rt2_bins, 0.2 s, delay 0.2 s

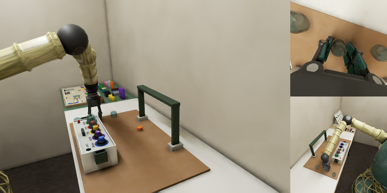R 698 123 41, 0 0 -100, 100 -7 0, 44. Base. Camera 435 -1068 538, 45 84 -30, 87 -48 -5

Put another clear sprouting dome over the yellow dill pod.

0 128 128 143 128 128 128 160 128 128 128
